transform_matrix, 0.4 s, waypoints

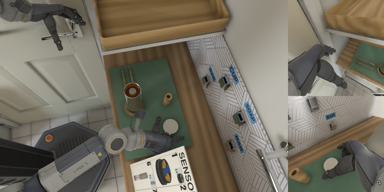R 566 -151 60, 60 38 -71, 53 -85 0, 65, tips 26 -4 125, 16 106 124, 5 44 78, -10 40 69, -22 39 66. L 354 226 242, 27 -34 -90, -77 -63 1, 96, tips 15 12 123, 21 -106 124, 4 -106 125, -13 -107 122, -28 -104 102. Base. Camera 410 -261 786, 15 34 -93, 93 -36 2
right matrix: 0.595 0.534 0.601 0.566 0.379 -0.846 0.375 -0.151 0.709 0.005 -0.706 0.060; gripper: 0.065; thumb: 0.026 -0.004 0.125; index: 0.016 0.106 0.124; middle: 0.005 0.044 0.078; ring: -0.010 0.040 0.069; little: -0.022 0.039 0.066
left matrix: 0.572 -0.773 0.273 0.354 -0.693 -0.634 -0.343 0.226 0.439 0.007 -0.899 0.242; gripper: 0.096; thumb: 0.015 0.012 0.123; index: 0.021 -0.106 0.124; middle: 0.004 -0.106 0.125; ring: -0.013 -0.107 0.122; little: -0.028 -0.104 0.102
base: 0.000 0.000 0.000

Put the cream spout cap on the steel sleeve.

right matrix: 0.595 0.534 0.601 0.569 0.379 -0.846 0.375 -0.150 0.709 0.005 -0.706 0.055; gripper: 0.055; thumb: 0.015 -0.001 0.124; index: 0.015 0.092 0.125; middle: 0.007 0.043 0.075; ring: -0.010 0.041 0.066; little: -0.020 0.039 0.060
left matrix: 0.572 -0.773 0.274 0.354 -0.693 -0.634 -0.343 0.226 0.439 0.007 -0.898 0.242
